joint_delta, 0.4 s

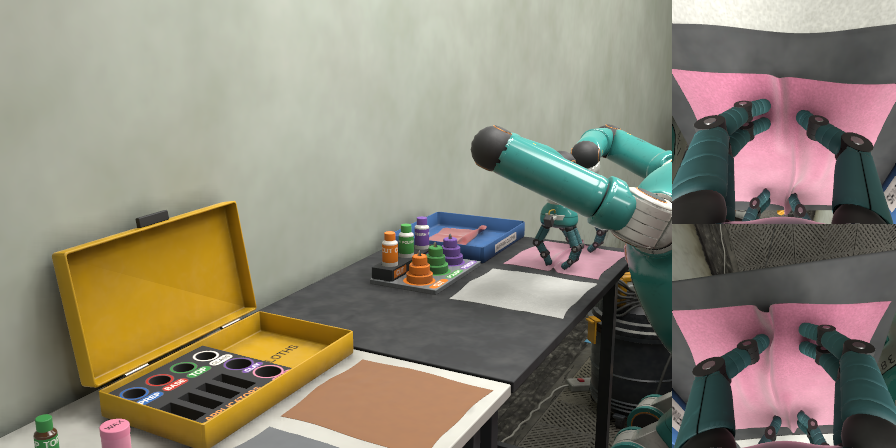R joints 120 72 -65 144 -73 89 104, 319 -136 17, -2 1 -100, -100 6 2, 32, tips 0 -25 144, 12 24 146, -12 25 146. L joints 145 52 -91 132 -71 73 102, 328 34 16, -1 0 -100, 100 -6 -1, 28, tips 0 22 144, 12 -22 146, -12 -22 146. Torso joints 304. Base. Camera -273 1893 597, 54 -81 -24, -83 -55 -3

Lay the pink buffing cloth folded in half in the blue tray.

R307394735499481674559496t500502500i500499501m500498501 L508499495507503493507493t500495499i500505500m500504500 B500500500
